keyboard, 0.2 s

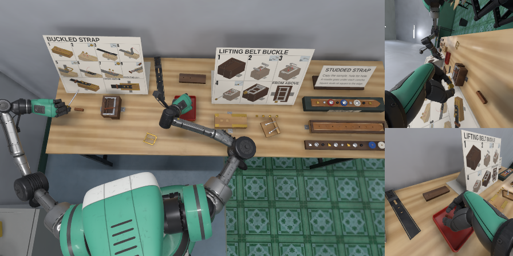R -55 1060 453, -22 88 42, 84 -6 55, 5, tips 15 32 124, 16 61 125, 7 44 73, -10 40 66, -22 39 59. L -560 1017 394, 35 78 51, -91 17 36, 3, tips 15 -35 124, 16 -60 124, 6 -45 62, -10 -43 56, -22 -42 51. Base. Camera 1149, 1 96 28, 100 -1 0

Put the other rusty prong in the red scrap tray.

R> a47 r6 s6 k1 q9 j1 L> x3
